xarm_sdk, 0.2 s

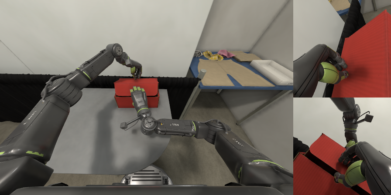R 496 76 939, 77 26 -58, 55 18 81, 30, tips 15 25 124, 21 69 125, 4 70 125, -13 68 121, -28 71 109. L 651 66 958, -1 0 -100, -59 81 0, 5, tips 15 -37 125, 21 -57 126, 4 -57 125, -12 -58 122, -28 -60 109. Base. Head 0 48. Camera 102 0 1361, 67 0 -74, 0 -100 0
right.set_servo_cartesian([496.5, 76.0, 938.6, 125.4, -0.3, 108.3])
right.set_gripper_position(262)
right.move_thumb(14.9, 25.0, 124.1)
right.move_index(21.1, 68.8, 125.1)
right.move_middle(3.7, 70.4, 125.3)
right.move_ring(-12.5, 68.2, 121.2)
right.move_little(-27.8, 71.3, 108.8)
left.set_servo_cartesian([650.7, 65.9, 957.9, 179.9, -0.6, -143.9])
left.set_gripper_position(44)
left.move_thumb(15.2, -37.0, 125.0)
left.move_index(20.9, -56.8, 125.6)
left.move_middle(3.9, -57.1, 125.1)
left.move_ring(-12.0, -58.3, 121.7)
left.move_little(-27.6, -60.0, 108.9)
base.move(0.0, 0.0, 0.0)
head.move(-0.1, 47.9)

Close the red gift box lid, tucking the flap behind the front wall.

right.set_servo_cartesian([501.6, 75.3, 936.5, 125.5, -0.5, 108.5])
right.set_gripper_position(261)
right.move_thumb(15.0, 24.8, 124.1)
right.move_index(21.1, 68.0, 125.1)
right.move_middle(3.7, 70.4, 125.5)
right.move_ring(-13.1, 72.5, 122.3)
right.move_little(-27.8, 71.6, 108.8)
left.set_servo_cartesian([649.9, 65.3, 956.7, 179.9, -0.6, -143.9])
left.set_gripper_position(80)
left.move_thumb(18.6, -33.7, 126.0)
left.move_index(20.9, -57.0, 125.6)
left.move_middle(3.9, -57.0, 125.5)
left.move_little(-27.5, -59.9, 108.9)
